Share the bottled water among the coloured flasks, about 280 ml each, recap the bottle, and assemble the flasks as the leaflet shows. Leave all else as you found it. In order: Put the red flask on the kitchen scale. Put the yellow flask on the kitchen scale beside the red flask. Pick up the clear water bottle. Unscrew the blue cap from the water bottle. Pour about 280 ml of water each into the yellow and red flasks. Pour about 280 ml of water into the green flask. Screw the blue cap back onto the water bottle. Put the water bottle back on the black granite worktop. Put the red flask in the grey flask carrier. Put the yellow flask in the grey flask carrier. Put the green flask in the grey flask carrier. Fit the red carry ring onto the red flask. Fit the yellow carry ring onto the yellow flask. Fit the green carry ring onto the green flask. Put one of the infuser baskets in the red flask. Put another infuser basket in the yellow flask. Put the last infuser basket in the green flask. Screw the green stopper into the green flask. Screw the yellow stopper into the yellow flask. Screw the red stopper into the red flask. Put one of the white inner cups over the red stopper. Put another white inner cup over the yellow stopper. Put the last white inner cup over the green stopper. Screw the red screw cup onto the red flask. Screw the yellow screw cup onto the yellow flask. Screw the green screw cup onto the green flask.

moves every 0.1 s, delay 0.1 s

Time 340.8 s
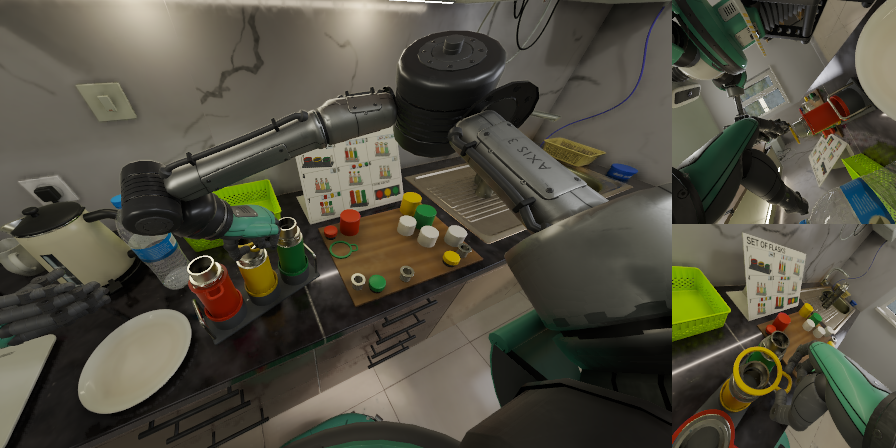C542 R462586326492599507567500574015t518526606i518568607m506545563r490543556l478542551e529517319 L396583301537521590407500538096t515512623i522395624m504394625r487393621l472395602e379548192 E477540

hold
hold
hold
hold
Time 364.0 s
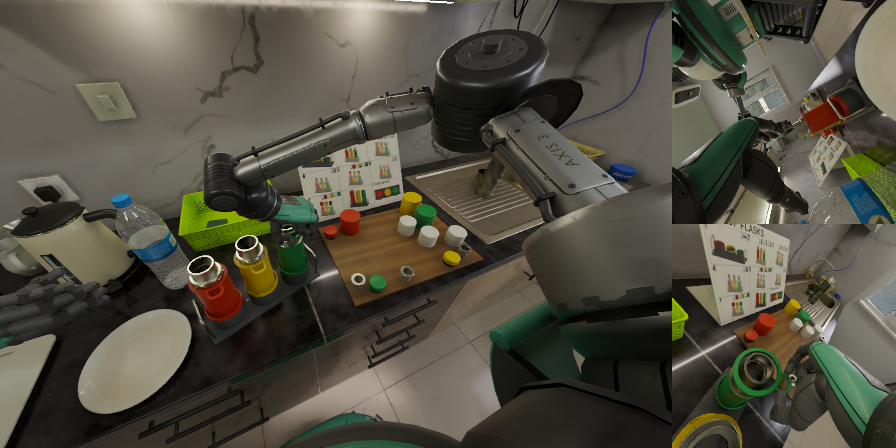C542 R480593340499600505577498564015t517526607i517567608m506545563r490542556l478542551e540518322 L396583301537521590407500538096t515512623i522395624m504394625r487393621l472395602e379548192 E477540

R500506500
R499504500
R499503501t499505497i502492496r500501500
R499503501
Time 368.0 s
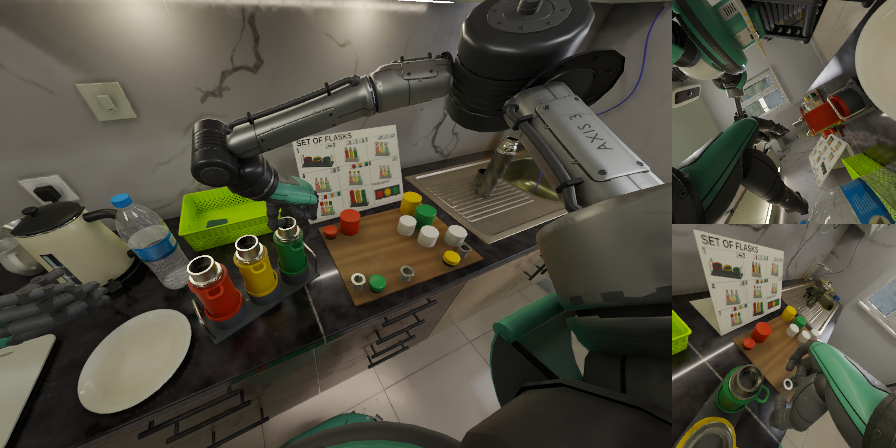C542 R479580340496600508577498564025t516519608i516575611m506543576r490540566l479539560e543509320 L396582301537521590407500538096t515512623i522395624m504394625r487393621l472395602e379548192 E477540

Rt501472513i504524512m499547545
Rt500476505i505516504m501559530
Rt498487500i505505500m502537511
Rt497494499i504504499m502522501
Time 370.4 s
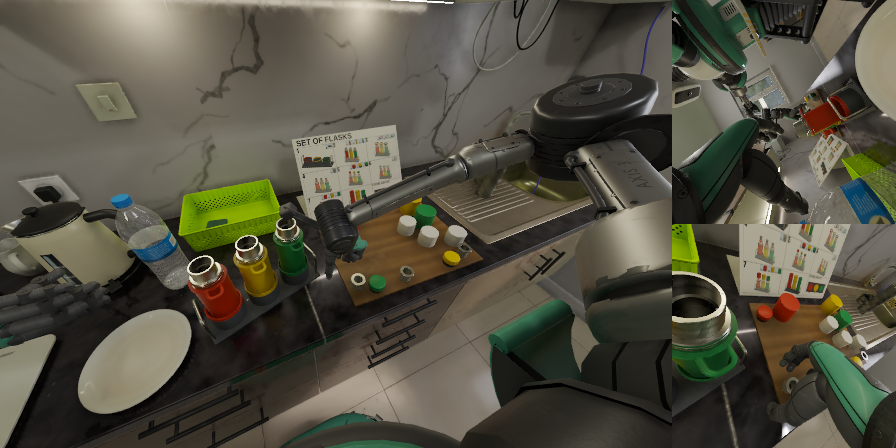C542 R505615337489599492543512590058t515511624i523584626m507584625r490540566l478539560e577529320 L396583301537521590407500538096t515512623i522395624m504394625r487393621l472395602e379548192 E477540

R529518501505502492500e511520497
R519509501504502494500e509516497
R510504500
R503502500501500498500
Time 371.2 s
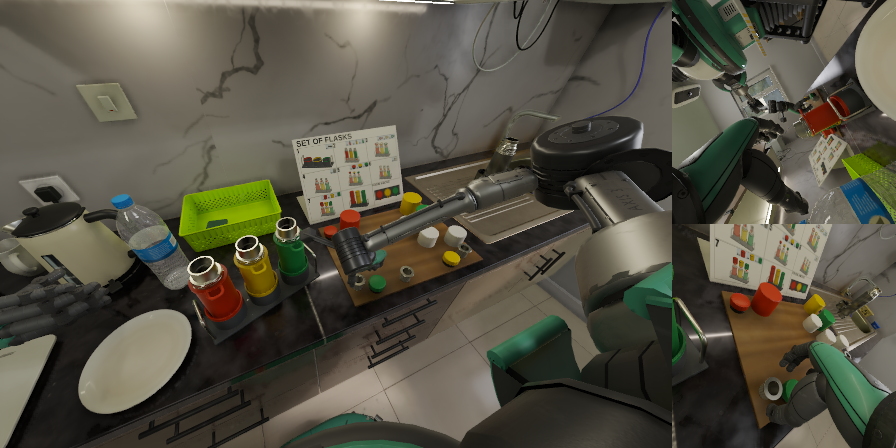C542 R516621338500600500545500589059t515510624i523584626m507584625r490540566l478539560e581535319 L396583301537521590407500538096t515512623i522395624m504394625r487393621l472395602e379548192 E477540

hold
hold
hold
hold
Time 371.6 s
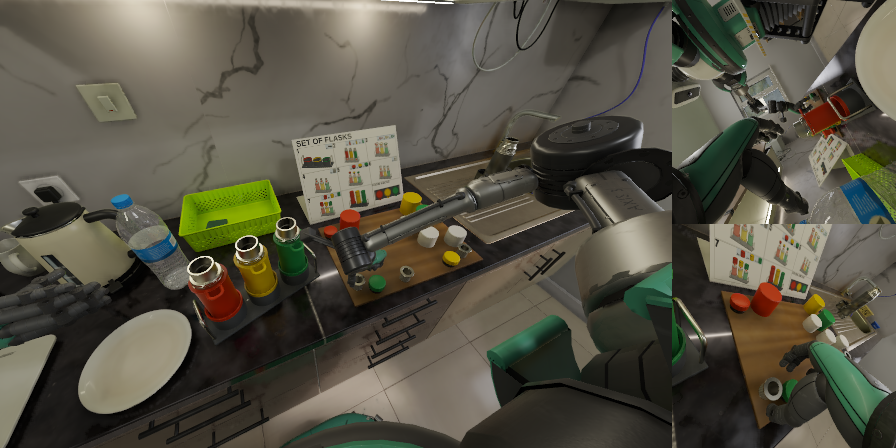C542 R516621338500600500546500589059t515510624i523584626m507584625r490540566l478539560e581535319 L396583301537521590407500538096t515512623i522395624m504394625r487393621l472395602e379548192 E477540

hold
hold
R501500500
hold
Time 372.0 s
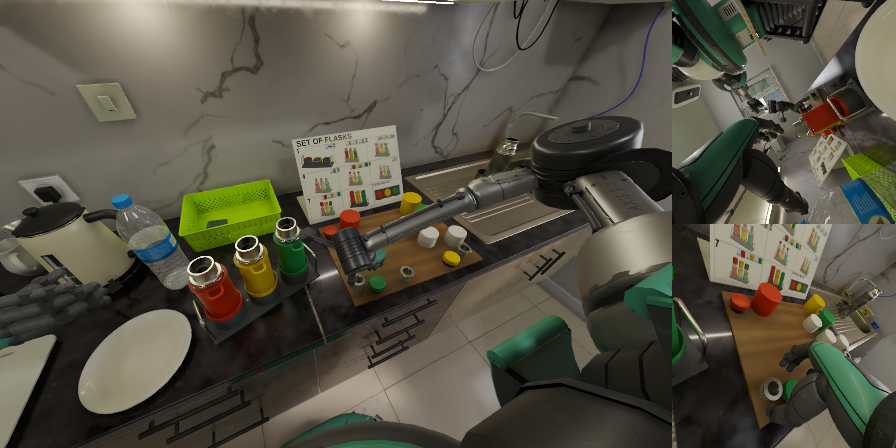C542 R516621338500600500545500589059t515510624i523584626m507584625r490540566l478539560e581535319 L396583301537521590407500538096t515512623i522395624m504394625r487393621l472395602e379548192 E477540

hold
hold
hold
hold
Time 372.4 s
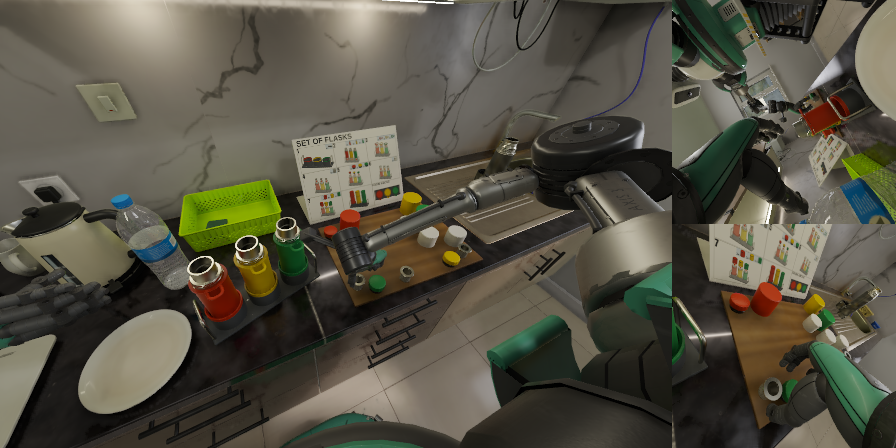C542 R516622338500600500546500589059t515510624i523584626m507584625r490540566l478539560e581535319 L396583301537521590407500538096t515512623i522395624m504394625r487393621l472395602e379548192 E477540

hold
hold
hold
hold
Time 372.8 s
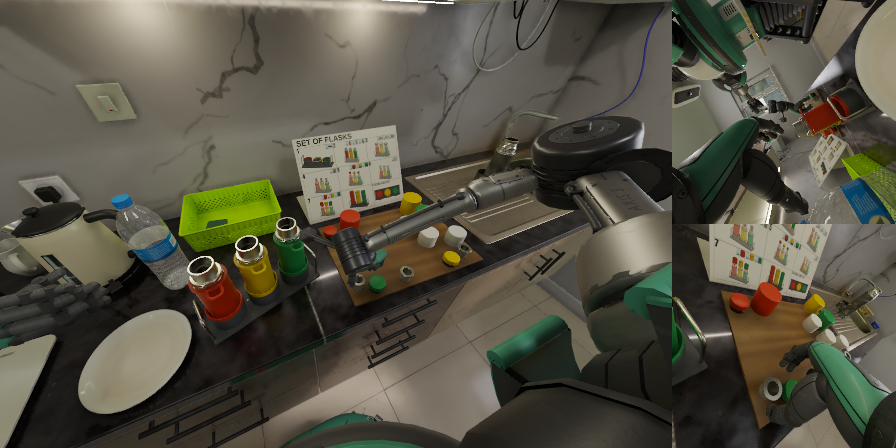C542 R516622338500600500546500589059t515510624i523584626m507584625r490540566l478539560e581535319 L396583301537521590407500538096t515512623i522395624m504394625r487393621l472395602e379548192 E477540

R500507500t500504500i500497500m500496500
R500515500t500505500i500496500m500495500
R500519500t500505500i500495500m500495500
R501517499t500501500i501500500m500499500
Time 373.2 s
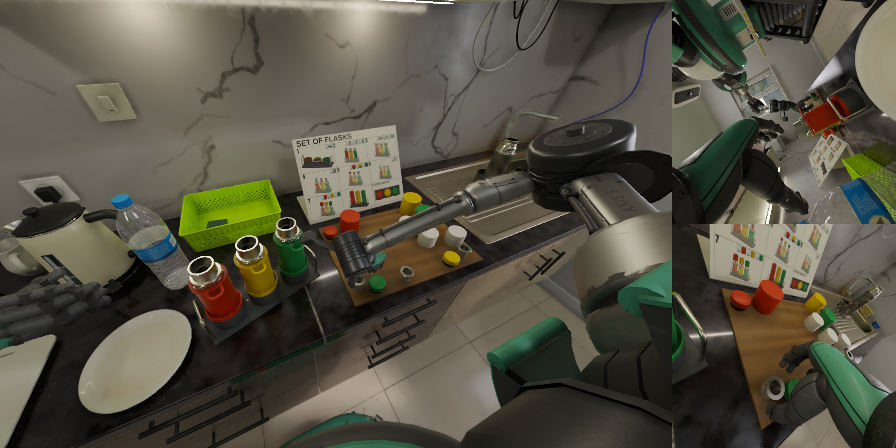C542 R516626338500600500546500589052t515513624i523581626m507580625r490540566l478539560e580538320 L396583301537521590407500538096t515512623i522395624m504394625r487393621l472395602e379548192 E477540

R501510499t500505500i500498500m500498500r500500499l501500499e500508500
R500503499t500501500i500498500r500500501l501500500e502507499
Rt500502500r500501500e500501500
Rt500499500r500500501
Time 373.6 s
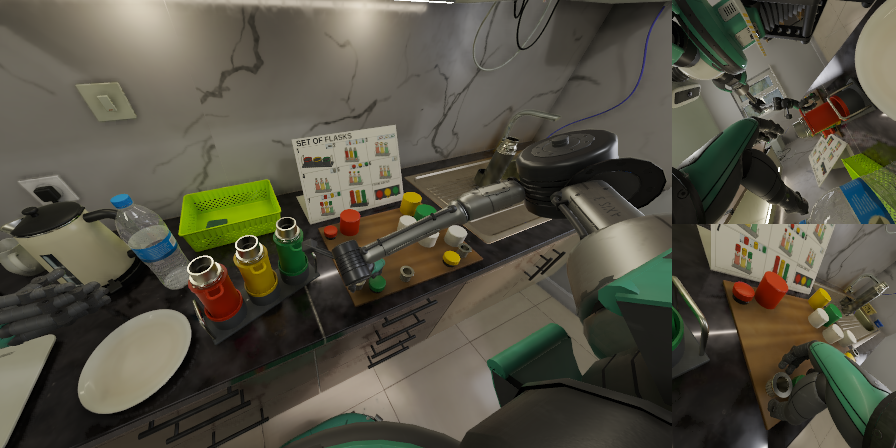C542 R517629338500600500546500589047t515517624i524579626m506578625r490540566l479539559e579540320 L396583301537521590407500538096t515512623i522395624m504394625r487393621l472395602e379548192 E477540

hold
hold
hold
R500501500t500504500i500496500m500496500
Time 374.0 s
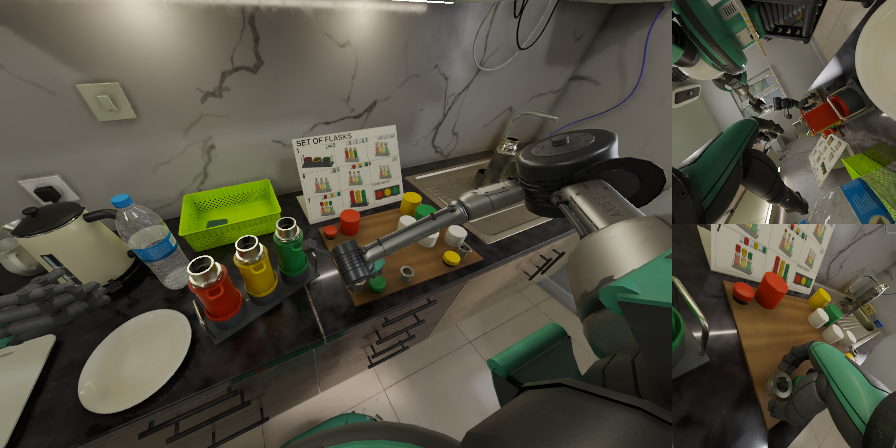C542 R517629338500600500545500589047t515516624i524578626m506578625r490540566l479539560e579540320 L396583301537521590407500538096t515512623i522395624m504394625r487393621l472395602e379548192 E477540

Rt500509500i500490500m500490500
Rt500512500i500488500m500488500
Rt500503500i500498500m500499500r500500499
Rt500507499i500496499m500497499r500500498l500500498
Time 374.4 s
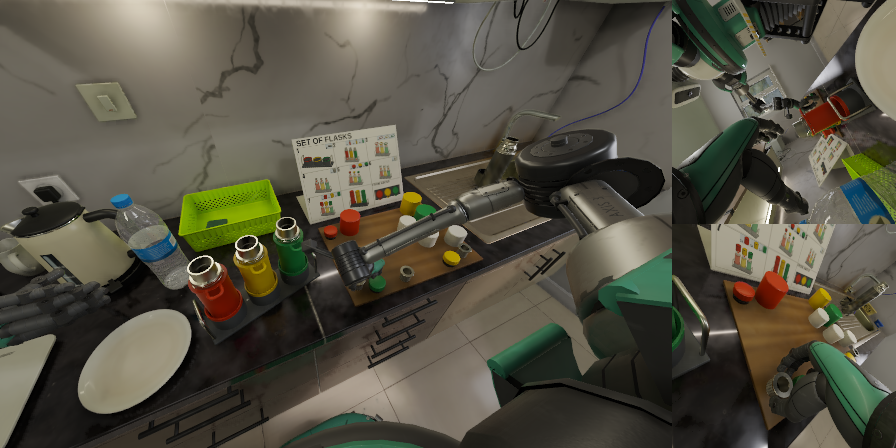C542 R516629338500600500545500589029t515524625i524568626m506568626r490540566l479539560e579540320 L396583301537521590407500538096t515512623i522395624m504394625r487393621l472395602e379548192 E477540

Rt500510498i499496499m500496498r500500497l500500497
Rt501512497i499493498m500493498r500500497
R500499499r500500497l501500497
R496492497i500495499m499494498r500500497
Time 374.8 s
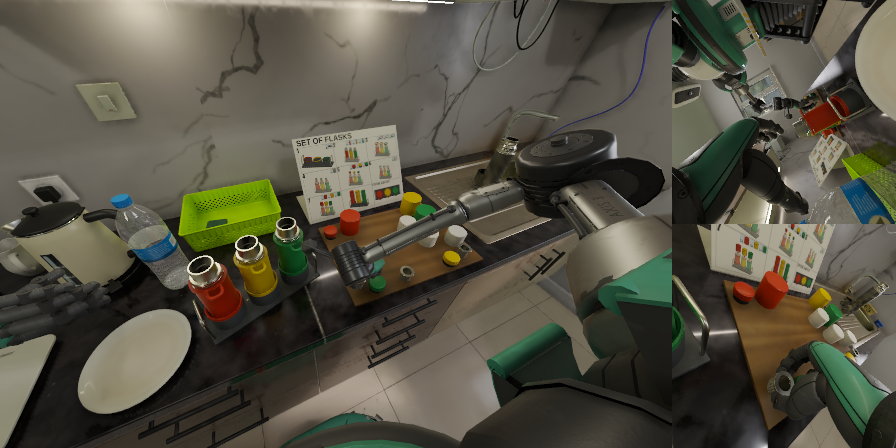C542 R516629338500600500545500589024t516528624i523567625m507568625r490540563l479539557e579540320 L396583301537521590407500538096t515512623i522395624m504394625r487393621l472395602e379548192 E477540

R490483493500498500500t500506499m499495499r500500497l501501498
R479476485500494500500t500505499i500497500r500500497l500500498
R470471477500492500500m500496499r500500497l500500498
R464469473500491500500l500500498e474489509
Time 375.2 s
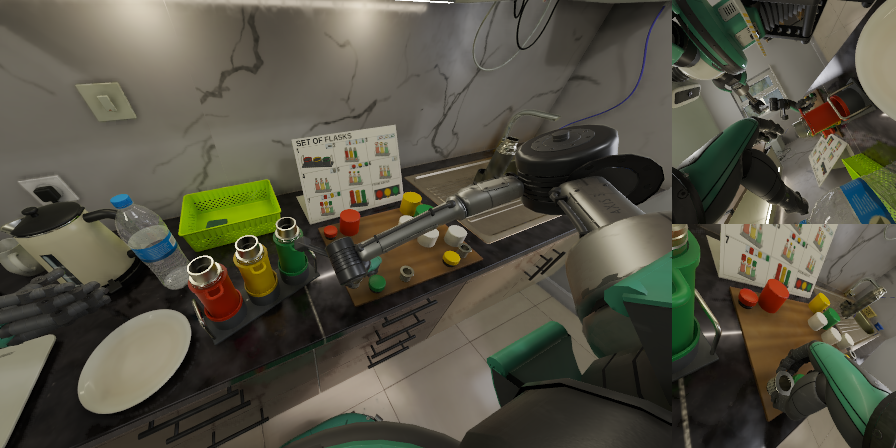C542 R510622333500600500541500591024t516527624i524566625m506568625r491540560l479540554e575537322 L396583301537521590407500538096t515512623i522395624m504394625r487393621l472395602e378548192 E477540

R462469472500490500500t500507499m500496499r500501498l500501498e469487509
R460469473500489500500t500508498i499496499m500495498e466487508
R460470474500490500500l500501499e463489506
R458470478500490500500t500509498m500494498r499501499l500501499e463489504
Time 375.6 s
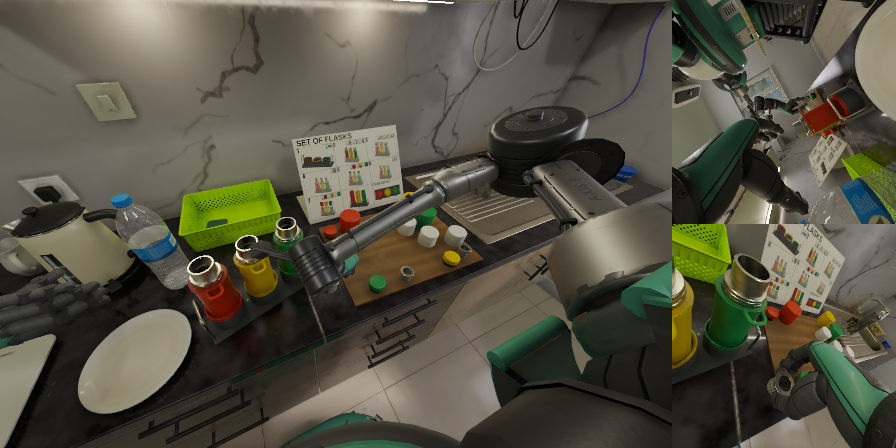C542 R494608322500600501527500596024t516528624i524566625m506567625r491541558l479540552e560532325 L396582301537521590407500538096t515512623i522395624m504394625r487393621l472395602e379548192 E477540

R456469482499489500500e463487501
R455469487499489500500r499501499l500501499e465485499
R454470491500489500500r500501499
R453469497500489500500
